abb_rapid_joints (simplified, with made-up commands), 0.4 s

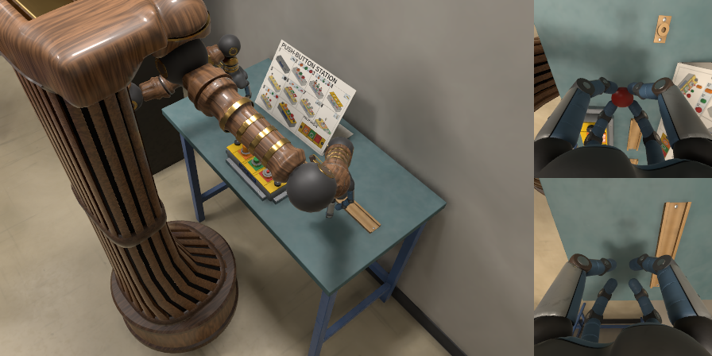R joints 93 81 -131 113 62 -58 83, 399 -532 117, 0 0 -100, 63 -78 0, 39, tips 0 -30 179, 29 0 179, 0 29 179, -29 0 179. L joints 37 -2 -57 112 -2 -111 -118, 491 86 114, 0 0 -100, 73 68 1, 35, tips 0 25 178, 26 0 179, 0 -29 178, -28 0 178. Torso joints 638. Base. Camera -415 -1074 1458, 43 45 -78, 73 -68 1
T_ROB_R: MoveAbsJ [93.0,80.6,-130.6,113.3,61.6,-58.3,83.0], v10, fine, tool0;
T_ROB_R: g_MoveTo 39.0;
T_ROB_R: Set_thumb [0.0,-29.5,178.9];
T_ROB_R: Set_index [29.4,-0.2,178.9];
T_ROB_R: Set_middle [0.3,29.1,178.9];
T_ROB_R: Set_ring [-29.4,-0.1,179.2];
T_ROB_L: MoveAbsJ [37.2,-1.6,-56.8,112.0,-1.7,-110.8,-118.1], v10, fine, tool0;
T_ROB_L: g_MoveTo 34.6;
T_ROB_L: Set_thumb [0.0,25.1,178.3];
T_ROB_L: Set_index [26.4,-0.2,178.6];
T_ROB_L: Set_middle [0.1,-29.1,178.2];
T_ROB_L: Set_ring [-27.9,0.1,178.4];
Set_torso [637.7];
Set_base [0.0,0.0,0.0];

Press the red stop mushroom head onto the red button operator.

T_ROB_R: MoveAbsJ [93.0,80.6,-130.6,113.3,61.4,-58.4,83.1], v10, fine, tool0;
T_ROB_R: g_MoveTo 39.4;
T_ROB_R: Set_thumb [0.0,-29.6,178.9];
T_ROB_R: Set_index [30.2,-0.2,178.2];
T_ROB_R: Set_middle [0.3,29.1,178.8];
T_ROB_R: Set_ring [-29.2,-0.1,179.3];
T_ROB_L: MoveAbsJ [27.0,3.0,-63.6,110.9,3.2,-111.9,-100.6], v300, fine, tool0;
T_ROB_L: g_MoveTo 19.9;
T_ROB_L: Set_thumb [0.0,11.7,171.7];
T_ROB_L: Set_index [6.8,-0.3,167.9];
T_ROB_L: Set_middle [0.7,-10.0,169.1];
T_ROB_L: Set_ring [-8.2,0.3,168.3];
Set_base [-0.2,-0.1,0.0];
